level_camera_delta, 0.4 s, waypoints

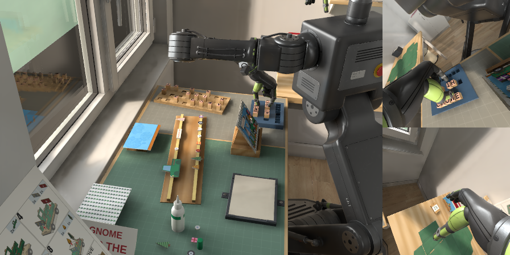R 518 490 1667, 0 100 0, -39 0 92, 96, tips 15 -12 123, 21 106 124, 4 106 125, -13 107 122, -28 104 102. L 286 776 1363, -1 100 0, -99 -1 13, 16, tips 15 -25 124, 15 -68 126, 6 -44 67, -10 -41 60, -22 -40 55. Base. Camera 853, 0 55 84, 100 -1 0

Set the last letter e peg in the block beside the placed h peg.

R499500499500500500500 L382472543500446500499t500500500i500500500m500500505r500501506l501501504 B500500500
